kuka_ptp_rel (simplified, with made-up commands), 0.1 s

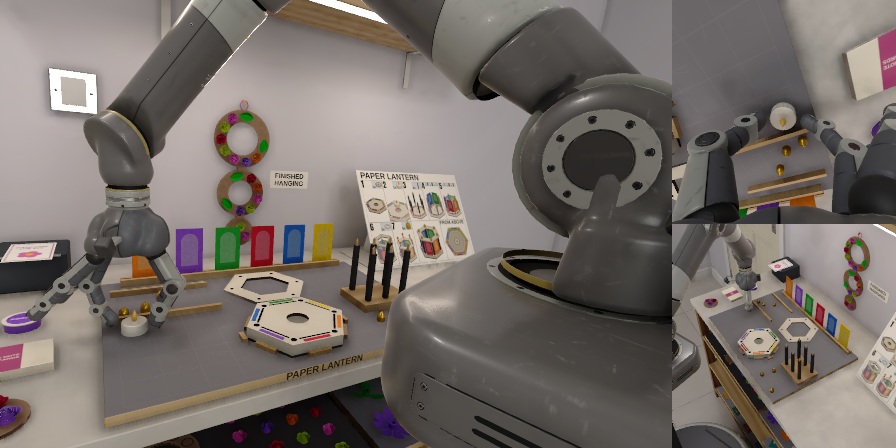R joints 1 46 18 95 -33 50 -31, 627 114 47, -2 -1 -100, 72 69 -2, 46, tips 0 -36 176, 30 125 157, 0 34 178, -30 125 157. Torso joints 767. Base. Camera 38 386 351, 58 -78 -21, -78 -61 10

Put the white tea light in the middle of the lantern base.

PTP_REL {A1 -0.06, A2 0.12, A3 -0.04, A4 0.01, A5 0.00, A6 -0.16, A7 0.12}
GRIP(37.3)
SET_thumb({thumb_x 0.0, thumb_y 2.0, thumb_z 0.0})
SET_middle({middle_x 0.0, middle_y -2.2, middle_z 0.0})
